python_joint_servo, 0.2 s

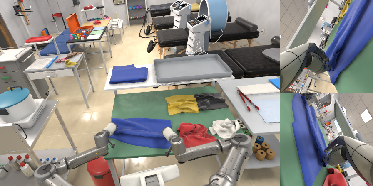R joints 69 62 -80 138 9 -81 66, 608 -152 41, 54 -25 -80, 78 49 37, 0, tips 19 50 132, 24 64 134, 4 54 136, -11 54 131. L joints 59 71 -68 119 17 -48 51, 713 250 40, 55 17 -82, -73 56 -38, 0, tips 17 -44 134, 24 -60 135, 7 -54 137, -11 -51 131. Torso joints 461. Base. Camera -248 0 1028, 82 1 -57, -5 -99 -10
right.servo_j([1.196, 1.087, -1.402, 2.416, 0.152, -1.421, 1.157])
right.gripper.move(0.000)
right.move_thumb(0.019, 0.050, 0.132)
right.move_index(0.024, 0.064, 0.134)
right.move_middle(0.004, 0.054, 0.136)
right.move_ring(-0.011, 0.054, 0.131)
left.servo_j([1.035, 1.246, -1.180, 2.083, 0.295, -0.834, 0.887])
left.gripper.move(0.000)
left.move_thumb(0.017, -0.044, 0.134)
left.move_index(0.024, -0.060, 0.135)
left.move_middle(0.007, -0.054, 0.137)
left.move_ring(-0.011, -0.051, 0.131)
torso.move(0.461)
base.move(0.000, 0.000, 0.000)

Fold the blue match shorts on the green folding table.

right.servo_j([1.182, 1.084, -1.409, 2.426, 0.134, -1.431, 1.162])
right.move_thumb(0.022, 0.078, 0.116)
right.move_index(0.023, 0.050, 0.129)
right.move_middle(0.006, 0.040, 0.129)
right.move_ring(-0.011, 0.055, 0.132)
left.servo_j([1.021, 1.245, -1.178, 2.087, 0.279, -0.835, 0.893])
left.move_thumb(0.020, -0.060, 0.128)
left.move_index(0.023, -0.051, 0.132)
left.move_middle(0.006, -0.045, 0.132)
left.move_ring(-0.011, -0.052, 0.132)
